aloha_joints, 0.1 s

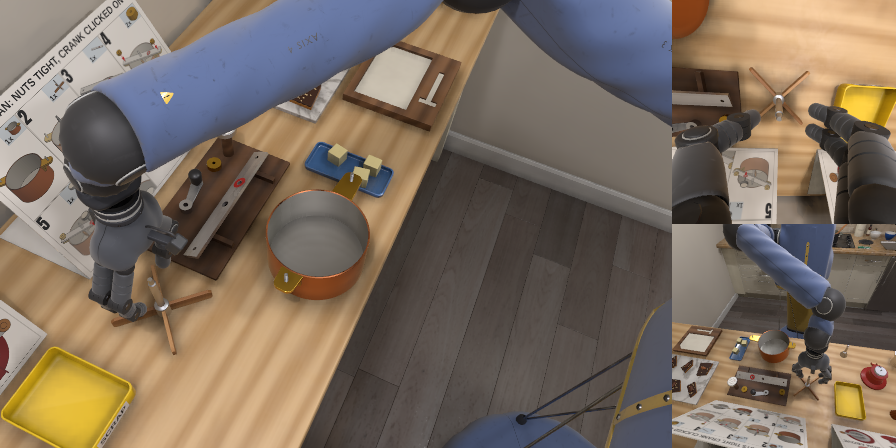R joints 111 -8 -117 64 -69 32 68, 862 234 124, -1 5 -100, -11 99 5, 62, tips 0 -43 177, 15 41 178, -15 41 178. Torso joints 654. Camera 467 454 901, 22 -50 -84, -86 -50 7
[1.940, -0.138, -2.036, 1.122, -1.203, 0.567, 1.179, 0.41, 0.000, -0.043, 0.177, 0.015, 0.041, 0.178, -0.015, 0.041, 0.178, 0.654]

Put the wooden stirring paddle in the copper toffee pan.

[1.929, -0.132, -2.033, 1.136, -1.195, 0.549, 1.183, 0.41, 0.000, -0.043, 0.177, 0.015, 0.041, 0.178, -0.015, 0.041, 0.178, 0.654]
